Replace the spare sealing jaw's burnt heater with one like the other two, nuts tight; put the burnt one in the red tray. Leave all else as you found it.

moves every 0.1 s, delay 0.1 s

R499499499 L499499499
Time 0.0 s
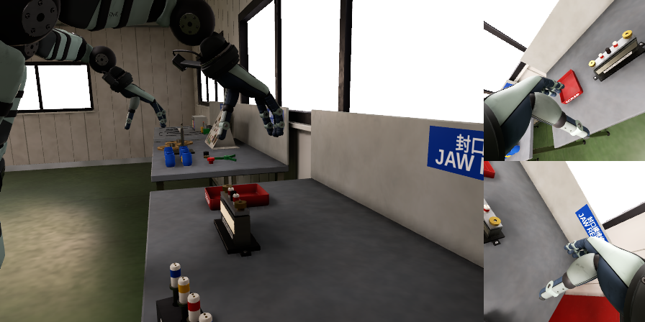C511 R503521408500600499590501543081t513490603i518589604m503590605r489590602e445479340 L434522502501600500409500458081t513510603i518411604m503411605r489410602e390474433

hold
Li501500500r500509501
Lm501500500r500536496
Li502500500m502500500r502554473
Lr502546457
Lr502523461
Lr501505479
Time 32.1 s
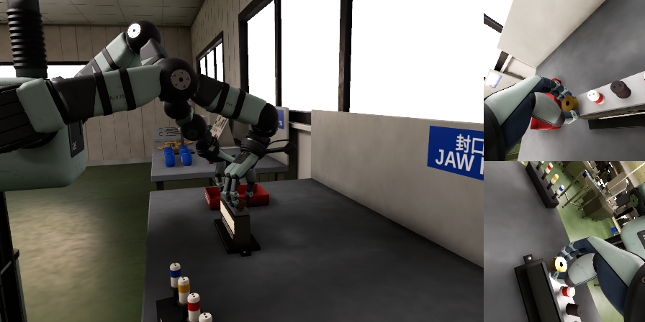C511 R499567459499600500422500437026t511521604i520560606m505560606r492536547e467495435 L491567499500600500422500438025t513481605i521442606m505444605r492464547e436464502

R498499500500547500500t501492500i500506500m500507500r500499504 L498500500499546501500t499508500i500493500m500492500r500501504
R498499500500550500500t501494500i500503499m500505499r500499504 L498499499499549501500t499505500i500495500r500501505
R498499500501549500500i500501499m500501499r500499505 L498499499499549500500t500501500r500501505
R497499499501548501500i499500500r500499504 L498500499499550500500t500499500i499500500r500501504
R497499499501549501500i500500501r500499504 L499500499500550501500r500501504
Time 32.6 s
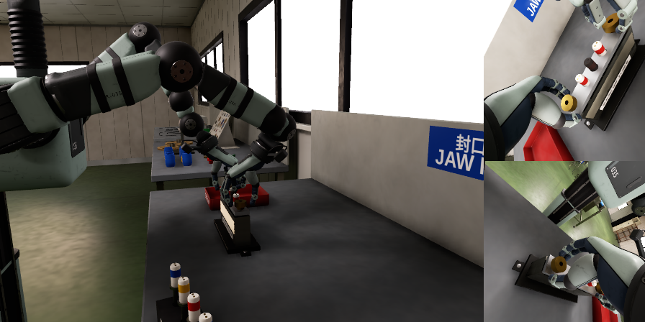C511 R498567459500600500402500518039t512514604i520565605m505566605r492534551e471489419 L490567499500600500401500517040t513487605i521435605m505435605r492465551e431462527

R498499499501550501500 L499499499500551501500
R499499498500550500500 L499499499499551500500
R499499499500550500500e492480468 L499499499499550500500
R499499500501550500500 L499499500499551500500
R499499500501550500500 L499499499499551500500
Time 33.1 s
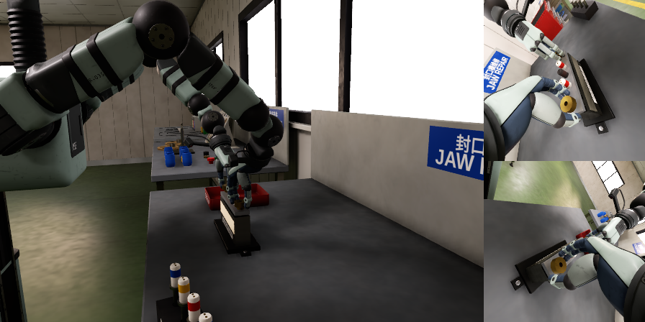C511 R498567459499600500457500590039t512513604i520565606m505564605r492534555e467476401 L490567499500600500456500590039t513487605i520435605m505435605r492466555e433470538

R498500500500550501500 L499499499499550500500
R498499500500550500500 L497500498500550501500
R498499500500550500500 L497499499500550501500m500498500
R498499500500550500500 L498499499500550500500
R499499501500550500500 L498499500500550500500
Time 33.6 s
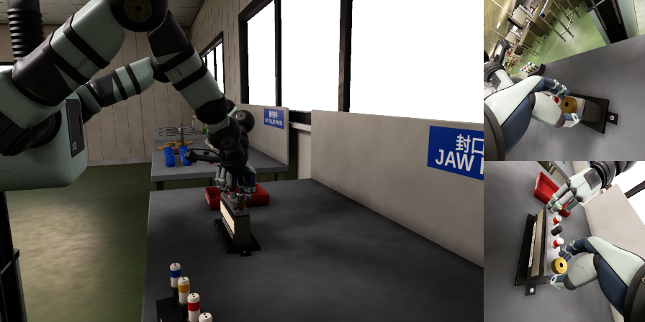C511 R497567458499600500548501588039t512513604i520565606m505565605r492534555e461466396 L490567499501600500548500588039t513487605i520435605m505435605r492466555e444483529

R499499501501550500500 L498499501500549500500
R500499502501549500500 L498500501500548500500
R500499502500549501500 L497500500500548500500e509516468
R500500501500550501500 L497500500500549500500
R499500499500545500500 L498499499500543500500
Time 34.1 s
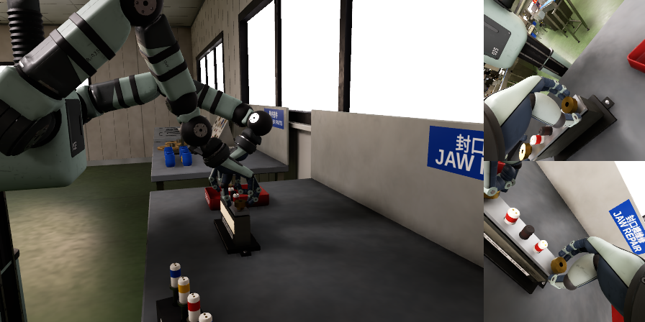C511 R498567458499600500599501515039t512513604i520565606m505565605r492534555e455461419 L490567499501600500599499514039t513487605i520435605m505435605r492466555e451494513

R500500499500536500500 L499500499501534500500
R500500499500523500500 L499499500501521500500
L498499500500508500500
R499499500500502500500
hold
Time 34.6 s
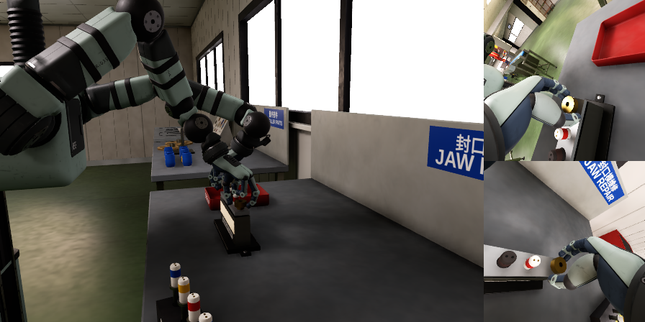C511 R498567458500600501592501462039t512513604i520565606m505565605r492534555e452465433 L490567499500600500592500461039t513487605i520435605m505435605r492466555e451495502

Ri500498499 Lt500499500i500501500
Rt501504500i500495499m500497500 Lt500496500i500504500m500504500
Rt501505501i500494500m500494501 Lt500495500i500505500m500505500
Rt500505500m500496500 Lt500495500i500505500
Rt500504500i500496500m500496500 Lt500495500i500506500m500505500
Rt500505500i500496500m500495500 Lt499500500m500505500
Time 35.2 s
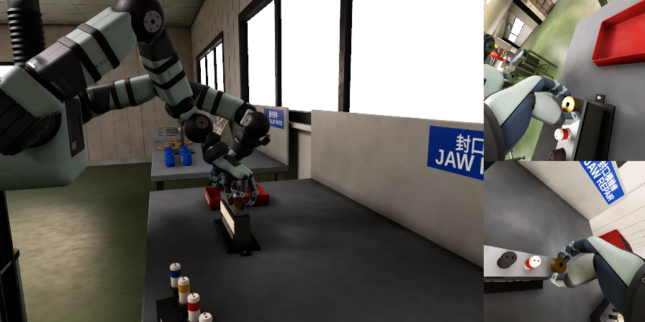C511 R498567458500600501592501461030t513517605i520559605m505560605r492534555e452465433 L490567499500600500592500462031t513483605i520440605m505439605r492466555e451495502

Lt500499500i500501500m500502500
Rt500501500i500499500m501500500 Lt500495498i500501499
Rt500505499i499497499m500499499r500500499 Lt501489498i500504499m500502499r500500498
Rt501511497i499494498m500496498r500500497 Lt500492498i500503499m500501499
Rt501514496i499493498m500494498 Lt500492498r500500497
R498499500500493499500i499493498m500494498 L497500500500493500500t500491498i499503499m500501499
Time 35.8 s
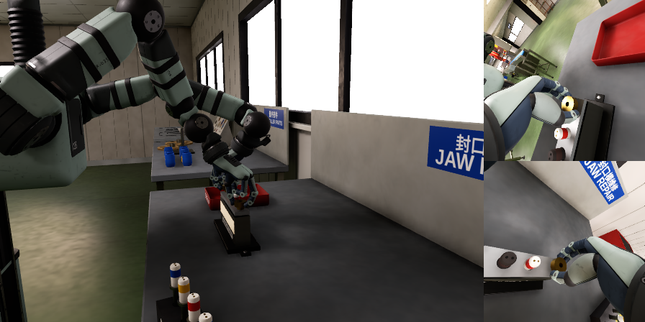C511 R498567458499600501592501461023t513522604i520557605m505557605r492534554e452465433 L490567499500600500592499462024t513480604i520444605m505443604r492466554e451495502

R499499500499482499500t501514496i499491498m500492498r500500498 L497499499500483500500t501489498i499504499m500502499r500500498
R499498500499469499500r500500498 L498499499500469500500t501487497i499505499m500503499r500500498
R499498499500456499500t501515496r500500498 L498499499501456500500t502486496i499506498m500503499r500500498
R498499499500451500500 L497499499501451501500t502485496i499507498m500504499r500500498
R498498499500451500500m500493497r500500498e517502442 L498499499500450500500r500500498
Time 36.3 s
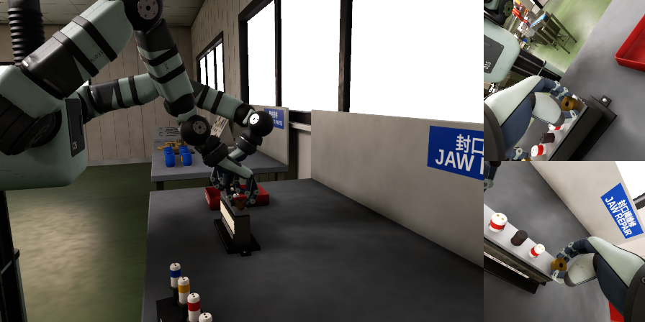C511 R498567458500600500599500514022t513522604i520556605m505557605r492534551e454462424 L490567499500600501599499514023t512479604i520444605m505444604r492466551e451494511

R498498499500451499500 L498499500500451500500t503483496i499508498m500505499r500500498
R498498499500450499500t500515496r500501498 L498499500500450500500r500499498
R498498500500449499500t500514496i499492498 L498499500501450500500m500506498
R499498500500447499500t499513497m500493498r500501499 L497499500501449499500
R499498500500446499500t499512497i499493498m500494498r500501499 L497500500501448499500
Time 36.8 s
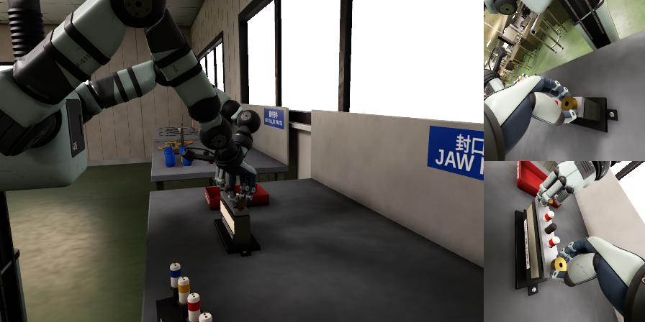C511 R498567459500600500548500588022t514522604i520556605m505557605r492534548e460465397 L490567499500600501547500588022t512479604i520444605m505444604r492465548e445485527

R499498500499447499500 L498500500500448499500r500499499e477478525
R499498500499447499500t499511497i499494498r500501499 L498500501500448500500
R500499500500447499500t499509498m500495498 L498500501501448500500
R500499500500447500500i499495499 L498501501501448500500
R500498500499447500500i499494499 L497501500501448499500
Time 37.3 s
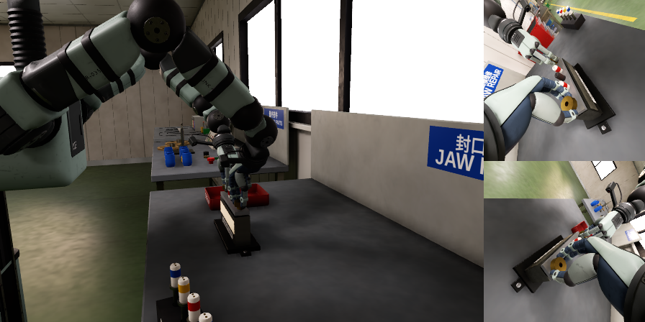C511 R498567459500600500453500588022t513522604i521556605m505557605r492536547e467475401 L491567499500600500452500588022t511478604i520444605m505443604r492464547e433471538

R500498500499447499500t499511497m499494498 L497501501501447499500
R499499500499449499500t499510497i499493498 L498501501501448500500t505485496
R499499500499451499500t499508498m500494498 L498501501501450500500
R499498500499451500500t499507498 L498501501502451500500
R500498500499452500500t499509497 L498500501502452500500e514498448
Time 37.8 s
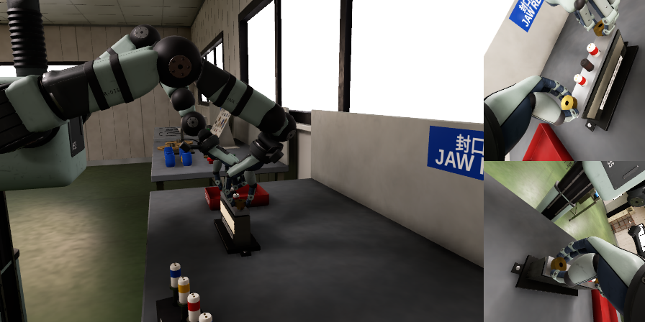C511 R498567459500600500401500511022t513523604i521556605m505558605r492536547e471488419 L491567499500600499401500511022t514477604i520443605m505443604r492464547e431462529

R500499500499451499500t500511497i498493498m500493497 L499500501501450499500t501486496i498511497
R499498501499450499500t500512497i498492498m500492497e487508535 L499500501501449499500
R499498501499458499500t501513496i498491497m500490496 L499499501501457499500
R499498501499470499500t502514496i499491498 L499499501501469499500
R499498501500484500500t502515496 L499500501500483500500
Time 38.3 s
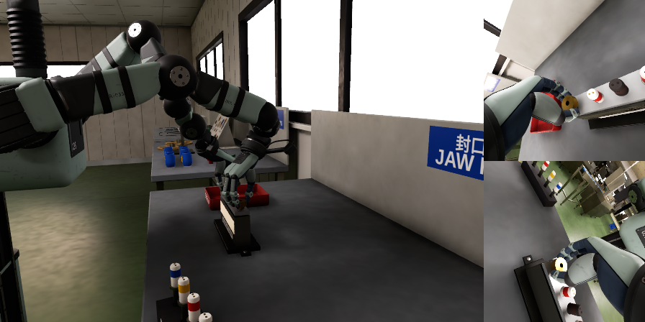C511 R499567459500600500426500433021t512523604i520556605m505558605r492536547e466494436 L491567499500600500426500433022t515478604i520444605m505444604r492464547e436464503

L499500501500494500500
hold
Rt502513497 Lt499484496i499509498
Rt501509497i499494498m500494498 Lt499488497i499507498m500504499
R499498500500502499500t500503499i500498499m500498499 L499500501500502500500t500496499i500502499m500501499
R499498500500504499500t500500499i500501500m500501500 L499500501500503500500t501500500i500499500m500499500
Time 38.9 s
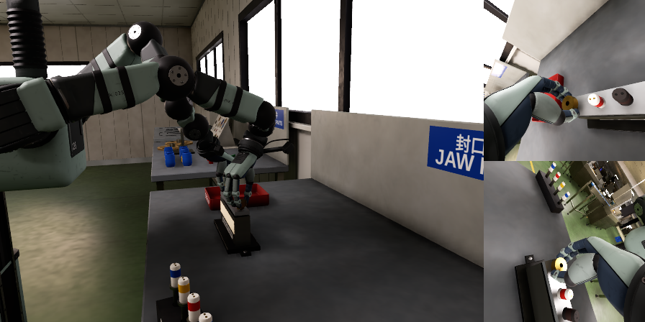C511 R499567459499600500433499426022t512523604i520556605m505558605r492536547e465494438 L491567499500600500433500426022t515479604i520444605m505444604r492464547e438466500

R499498500500507499500t500499500 L499500501500506500500t500501500
R498499500500511500500i500501500 L499500501500510500500i500499500m500499500
R498500500500521500500t500499500i500501500m500500499 L499500500500521500500t499500500i500499500m500499500
R498500500500532500500t500497500i500503500m500502500 L499500500500532501500t499502500i500497500m500497500
R497500501501541500500t500493501i499508500m500506500r500499502 L499499501499541501500t499506499i500493500m500493500r500501502
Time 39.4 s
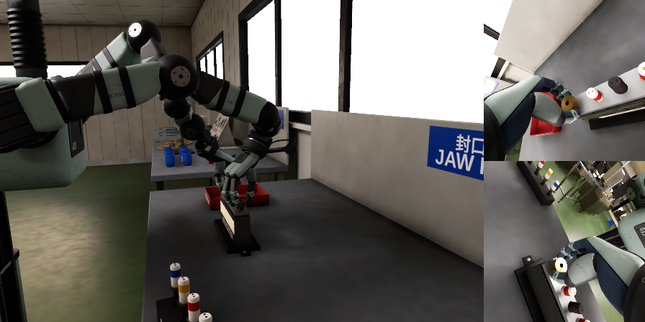C511 R499567459500600500417500445026t512521604i521558606m505561605r492536547e467494435 L491567499500600500417500445027t515482605i520442605m505443604r492464547e436464503

R498499501501547500500i499509500m500507500r500499504 L498500500499547501500t498506500m500493501r500501504
R498499500500549500500i499506500m500505500r500499504 L498499500499549500500t498504500r500500505
R498499499500548500500t501497500i500501500m500501500r500499505 L498499499499549500500r500501505
R498499499501549500500m500498500r500499505 L498499499499549501500t499500500r500501504
R498499499501549500500 L499499499499550501500m500499500r500501503
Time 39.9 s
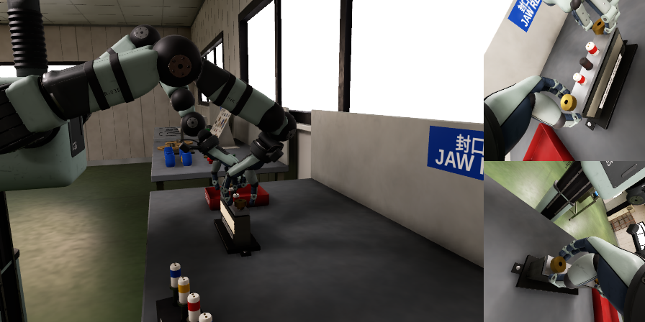C511 R498567459500600499405500530040t512514605i520566606m505567605r492534552e471488419 L490567499500600500404500529039t513487605i520435605m505436605r492465553e431462529

R498499499501550500500 L499499499499551500500
R498499499501550500500 L500499499499551500500r500500501
R498499499501551500500 L500499499499551500500r500500501
R499500499501550500500 L499499499499551500500
R499500500501549500500e490486477 L498499499500550500500
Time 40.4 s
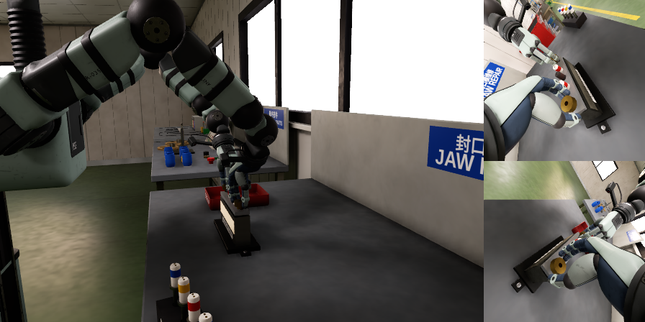C511 R498567458500600499469501595039t513514605i520565606m506565605r492534555e467475401 L491567499500600500468500595039t513487604i520435605m505435605r492466555e433471538

R499499501501550500500 L498500499500550501500
R498499500500551500500 L498500498499551501500
R498499500500551500500 L498499499499551501500
R499499500501549500500 L498499500500549500500
R499499501501549500500 L498499500500548500500
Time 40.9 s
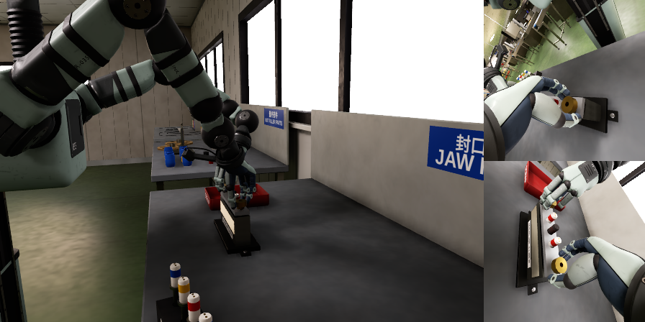C511 R497567458499600499559501581039t513513605i520565606m505565605r492534555e460466396 L490567499500600500559500581039t513487604i520435605m505435605r492466555e444484529

R499499501500548500500 L498499500500547501500
R499499501500548500500 L497499500500547501500
R499499501500542500500 L497499500500541500500e507512474
R500499501500534500500 L498499500500533500500
R500500500500521500500 L498499500500520500500
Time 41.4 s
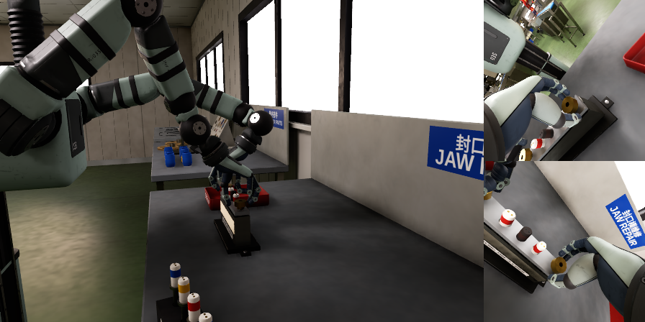C511 R497567458500600500599500511039t513513605i520565606m505565605r492534555e454461419 L490567499500600500599500510039t513487604i520435605m505435605r492466555e451494513

hold
R499500500500502500500
R499499500
Rt500501500i500499500m500499500 Lt500499500
Rt500505500i500495500m500496500 Lt500496500i500504500m500504500
Ri500494500m500495500 Lt500495500i500505500
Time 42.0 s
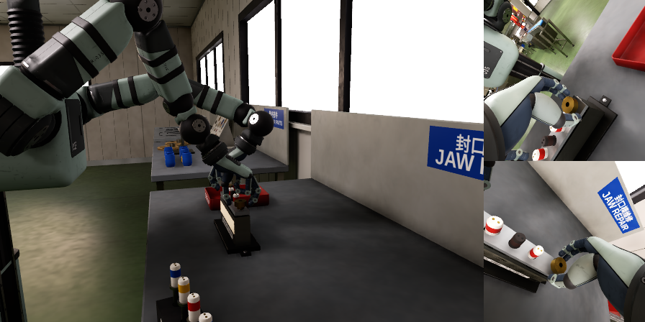C511 R498567459500600499600500498039t513514605i520565606m505565605r492534555e453462425 L490567499500600500600500499039t513487604i520435605m505435605r492466555e451495510

Rt500505500i500494500m500495500 Lt500495500m500504500
Rt500505500i500494500m500495500 Lt500495500i500505500m500504500
Rt500505500i500494500m500495500 Lt500499500i500504500m500504500
Rt500505500i500493500m500495500 Lt500501500i500504500m500504500
Rt500501500i500497500m500499500 Li500504500m500504500
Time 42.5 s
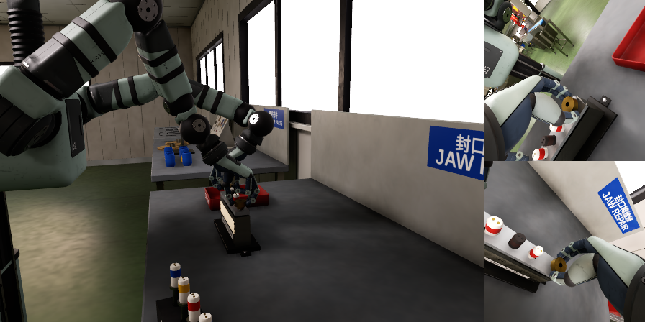C511 R498567459500600500600500498025t513520605i520557606m505558606r492534555e453462425 L490567499500600500600500499028t513482605i520442605m505441605r492466555e451495510

Rt500506498i499496498m500497498 Li500504500m500504500
Rt501512497i498494498m500494498r500500498 Li500505500m500504500
R498500499t501515496i498492497m499492497 Li499500500m500505500
Rr500500497 Lt500495499i499501499m500501499
Rt501513496 Lt500490499i499504499m500503499r500500498
Rm500492497r500500498 Lt501488498i499505499m500504498
Rr500500498 Lr500500497
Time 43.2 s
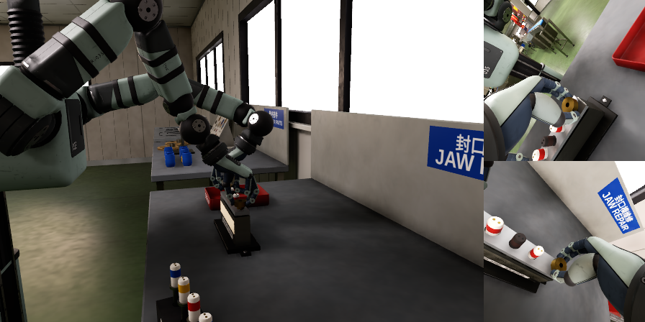C511 R498567459500600500600500498022t513523604i520556605m505558605r492534552e453462425 L490567499500600500600500499024t513482604i520445605m505445605r492466555e451494510

R499499499501492499500r500500498 L498499499500492500500t500489498i499507498m500506498
R499499499501481499500 L498500499500481500500r500500498
R499499499500469500500i499492498r500500498 L498500498500469500500r500500498
R499499499500459500500 L499499498500460500500t502489498m499506498r500500498
R499499499500453499500e516509446 L499499499501454500500t502487497m499507498r500500498
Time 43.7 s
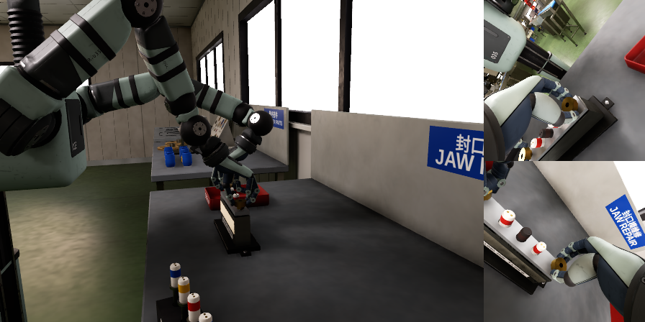C511 R498567459500600500597500525021t513523604i520556605m505557605r492534550e455461417 L490567499500600500597500525022t512481605i520447605m506446605r492466552e451493515

R499499499500451499500t500513497m500493498r500501499 L499499499501452500500r500500498
R499498499500449499500 L499500500501450499500r500500498
R499499500500448499500 L499500500500450499500t502487497i499507498r500499498
R499499500500448499500 L499500501500449499500
R500499500500447499500t499513496r500501499 L499500501501448500500t502486496m500507497e478478524
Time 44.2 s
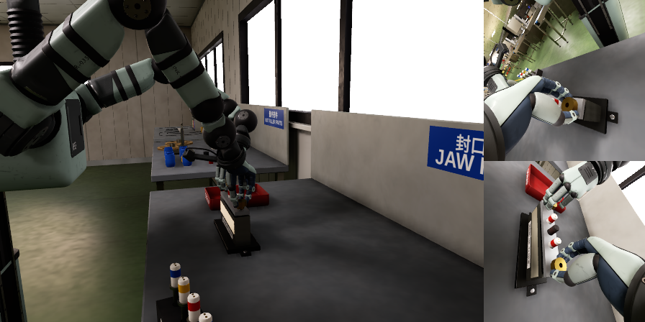C511 R497567459499600500540500592021t514522604i520556605m505557605r492535548e461467395 L490567499500600500539500592022t512481605i520447605m505446605r492466549e443481530

R500499500500448498500 L499500501501449500500t503485496r499499499
R500499500499448498500 L499501502501449499500m500508497
R500499501499448499500 L498501502501449499500t503486497
R500499501499447499500 L498501502501448500500
R500499501499448499500 L498501502501448500500
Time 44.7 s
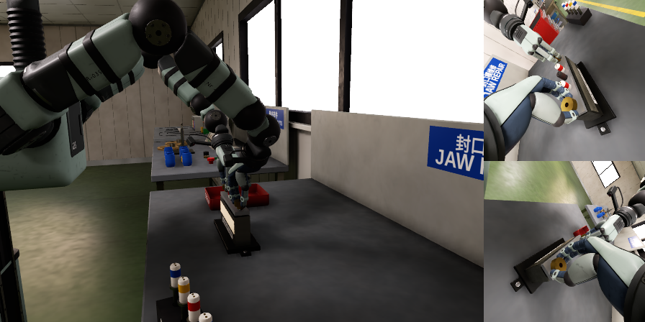C511 R498567459500600501446499584021t514522604i520556605m505557605r492536547e468477403 L491566498500600500446500584021t512480604i520447605m506445605r491464547e432469539

R500499501499448499500 L497501502502448500500
R500499501499449499500 L497501502502448500500
R500499501499450499500 L498501502502450499500t502488497i498510497m499510496e512492454
R499499501499450499500 L498501502501450499500
R499499502499449499500e491515536 L498500501501448500500
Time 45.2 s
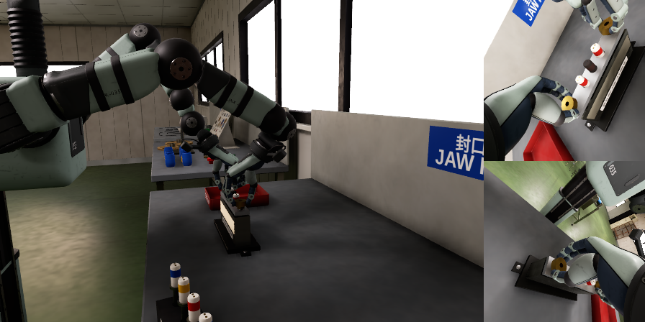C511 R498567458500600501400500503021t512523604i520556605m505558606r492536547e471490422 L491566498500600500400500503022t514479604i521445606m506444606r491464547e432462524

R499498503499452499500 L498500501501451500500
R499498502499462499500 L498500501501461500500
R498498502500474499500 L498499500501473500500
R498496502500487499500 L498497500501487500500t498487496i498509497m500508497
R498493502 L498494500
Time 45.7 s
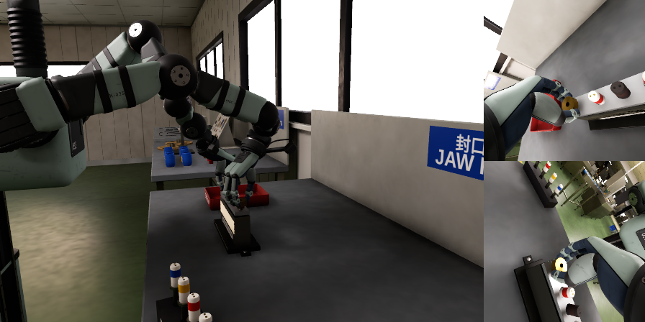C511 R499566459499600501426500432021t511523604i520556605m505558606r492536547e466494436 L491566499501600500426500433021t515480604i520446605m505446605r491464547e437465502

R498489502 L498490500
R498486501 L497487500500500501500
R497486501 L498488500
R497489500 L499490500
R498494500 L499494499t500485497i499507499m500507498
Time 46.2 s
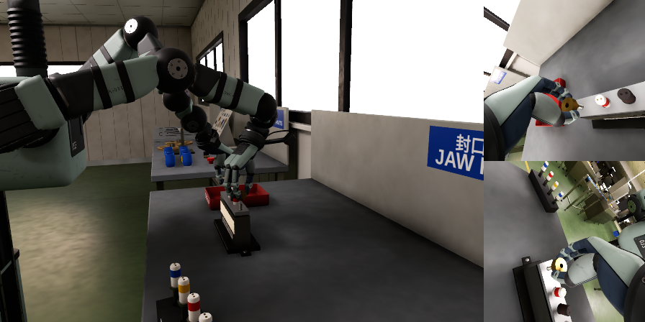C511 R499561459500600500428500430021t511523604i520555605m505558606r492536547e465490436 L490561499500600500428500431022t513481604i520447605m505446605r491464547e434462502

hold
hold
hold
Rt502512497m500492497
hold
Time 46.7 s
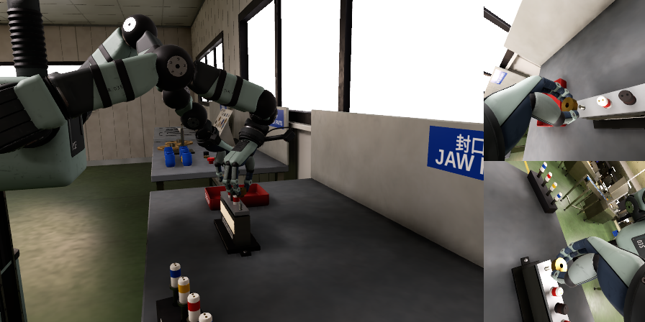C511 R499560459500600500428500430021t511523604i520555605m505558606r492536547e465489436 L491560499500600500428500431022t512481604i520447606m505446606r491464547e434461503

hold
hold
L500499499
hold
hold
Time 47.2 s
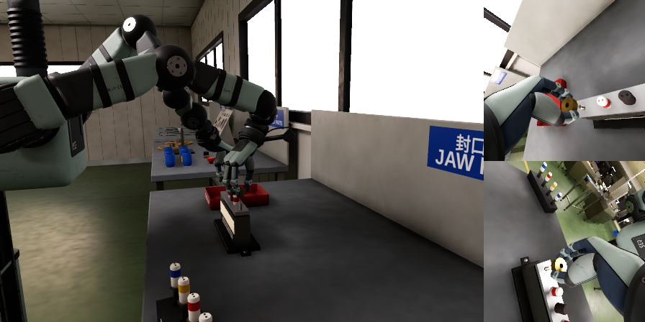C511 R499560459500600500428500430021t512522604i520555605m505557605r492536547e465489436 L491560499500600500428500431022t512481604i520447606m505446606r491464547e434461502

R497499495500509500500 L493499504500508500500
R495498490500519500500 L485498508500518500500
R493498486500528500500 L478498512500527500500
R491498483500535500500 L473498515500533501500
R491498482501539500500 L470498516499536501500
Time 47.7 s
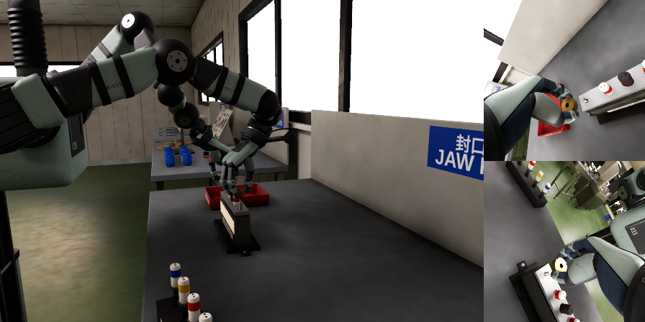C511 R497560455500600500413500451021t512522604i520555605m505557605r492536547e466486430 L486560502500600500414500450022t512480604i520447606m505446606r491464547e430457511

R491498482501539500500 L469499516499537501500
R491498481500539500500 L469500516500538501500
R491498481500539500500 L470502516500538500500e460521575
R491498481501539501500 L472514515499536500500e466534568
R491499481501538501500 L476528512499531500500e481540551
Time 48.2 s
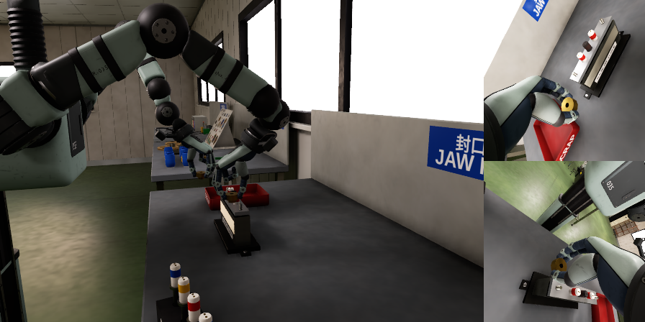C511 R493559445501600500403501523021t512522604i520555605m505557605r492536547e466474412 L470560511500600500401500516022t512481604i520447606m505446606r491464547e412458547

R493499480500539500500 L485541507500520501500t502486497i499508497m499508496e503541532
R493501480500539500500 L493548502501510500500
R493512480501537500500 L498548499
R493525482501534500500 L499545499500501500500
R495539489500523500500e510516485 L499535499
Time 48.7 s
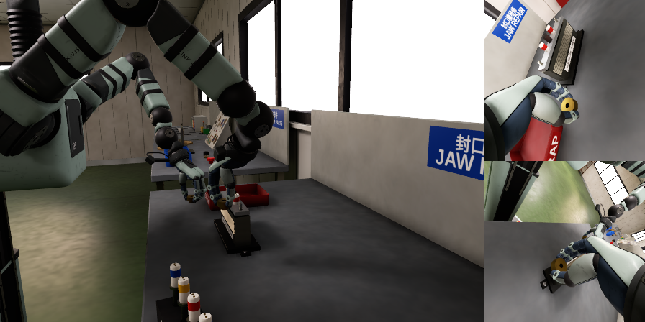C511 R489561436500600500443500582021t512522604i520555605m505557605r492536547e459465395 L463582515500600500411500546021t512481605i520448605m505447605r491464547e414479564

R498548495500511500500e520529496 L499523499
R499551498e524536504 L499511500t502485496i499506498m500506498
R500549499t502513497 L499503500
R499538500
R499525500
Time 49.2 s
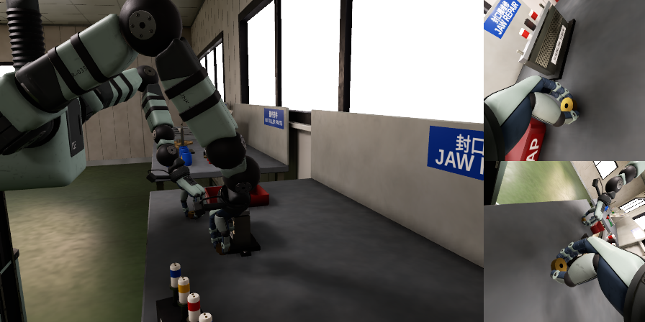C511 R487586432500600500462500593021t512522604i520555605m505557605r492536547e468479392 L463593515500600500411500546021t513481604i520448605m504447604r491464547e420488565

R500512500
R499503500
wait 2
Rt501507498i500497499m500497499 Lt500492499i500503499m500503499
Rt499500500i500500501m500499500 Lt500499500i500500501m500500501
Rt500499500i500501500m500501500 Lt500501500i500499500m500499500
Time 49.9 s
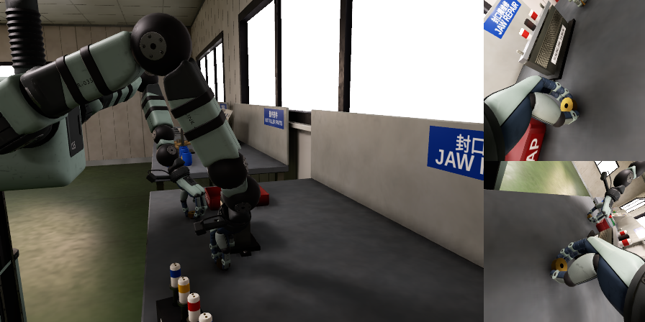C511 R487593432501600500462500593021t513522604i520555605m505556605r492536547e470484393 L463593515501600500411501546021t513481604i520448605m504447605r491464547e420488565

R500500500 L499500500
R500489500t500499500i500501499m500501500 L499489501501496500500t500501500i500498500m500499500
R499475500i500502500m500501500 L499475501501493500500i500498500m500499500
R497462499t500495500i500505500m500505500 L498460500500490500500t500505500i500495500m500495500
R497453498t500492500i500509500m500509500r500499504 L498450499500487500500t500507500i500489500m500490500r500501504
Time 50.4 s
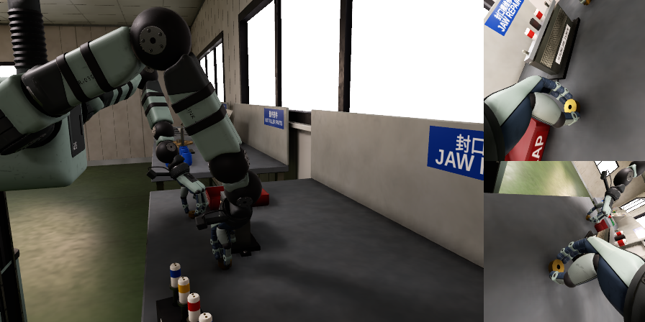C511 R488588433500600500462500592025t513520605i520556605m505558605r492536547e469480393 L464588515500600500409500542026t513484605i520446605m504445605r491464547e418484564

R497449495500502500500i500509500m500507500 L502447498501485500500t500510500i500486500m500487500r501502505
R498450490500504500500t500496500r500500505 L508449494501484500500t500507500i500488500m501489500r501502506
R498458476500509501500r500499505 L516456483501483500500t500503500r500501505e504458454
R498468462501515501500 L523466473500482500500t500499500e517466443
R497481452501519501500 L530481465500484500500r500500502e528479438
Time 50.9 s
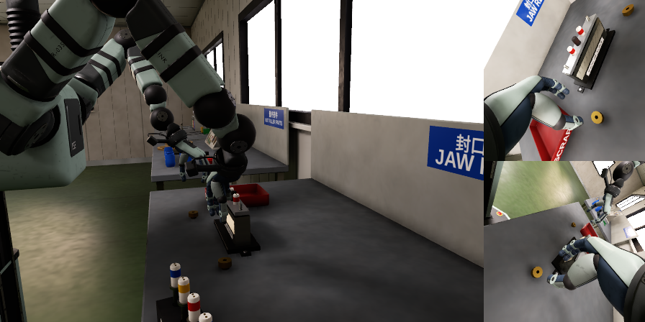C511 R487563427501600500469501595041t513512605i520566605m505566605r492535553e455462386 L467562512500600500401500516049t513493605i520431605m505431605r492467553e412459549

R496492446500521500500 L535493461500486499500t500499500e534493440
R496499445500522500500r500500501 L536500460500488499500
R496500445500523500500 L536501461500488499500
R496500446500523501500 L534501462499489500500
R495500446499523501500e483499483 L531502465499490500500
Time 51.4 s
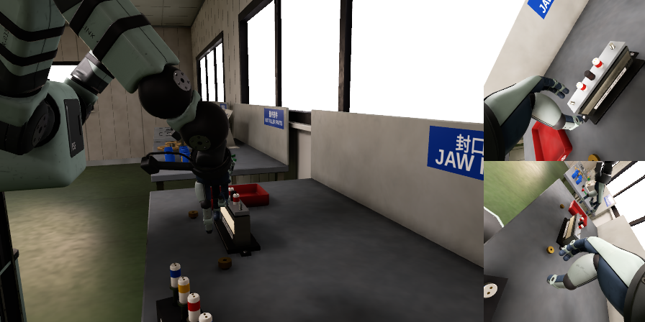C511 R485558399501600501509499600042t513512605i520566605m505566605r492534555e440457368 L485557491500600501401500490049t513492605i520430605m505430605r492467555e427455517

R495500445499523500500e491498494 L522505475500492499500
R496499445499523500500e498500499 L513507486500495499500
R496499449500521500500e503503500 L505505495
R496500455500519500500e508506499 L501501500
R496504468499513500500e511508499
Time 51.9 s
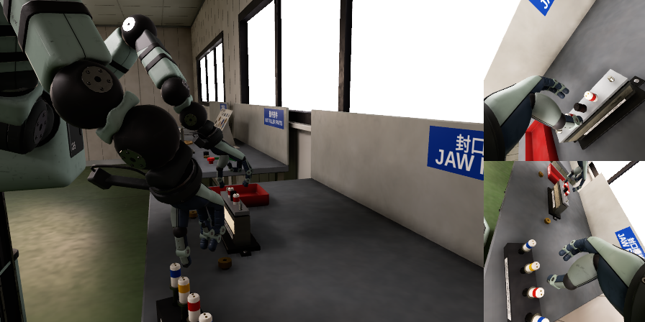C511 R483558369500600501550499587042t513512605i520566605m505566605r492534556e434457364 L496560478500600500402500478049t513492605i520430605m505430605r492467555e434461503

R497508482499507500500e512509499
R499506493500503500500e509507499
R499502499500501500500
hold
R498499501
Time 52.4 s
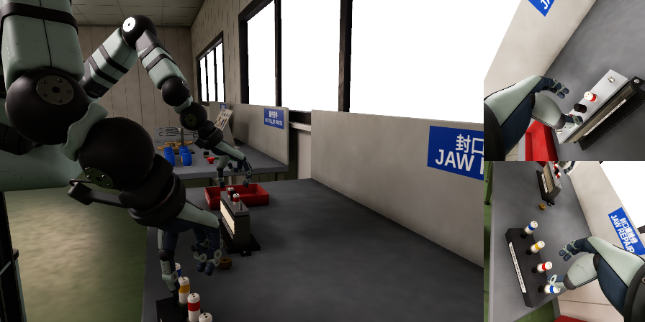C511 R482561359500600500561500579042t513512605i520566605m505566605r492534556e438460363 L496560478500600500402500478049t513492605i520430605m505430605r492467555e434461503

hold
hold
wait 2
R499499502
L499500502
hold
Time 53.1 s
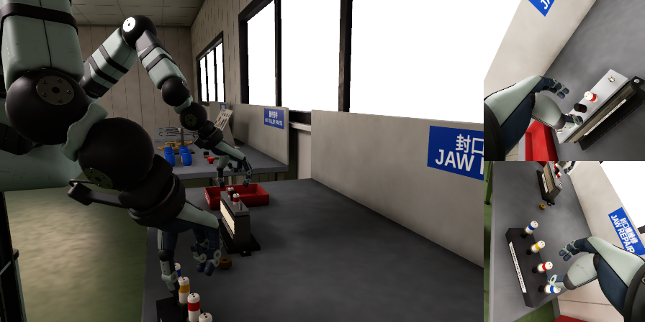C511 R482561359500600500561500579042t513512605i520566605m505566605r492534556e438460363 L496560478500600500402500478049t513492605i520430605m505430605r492467555e434461503

hold
hold
R498499501 L498507500500500499500
L497515500
L497520501500500499500
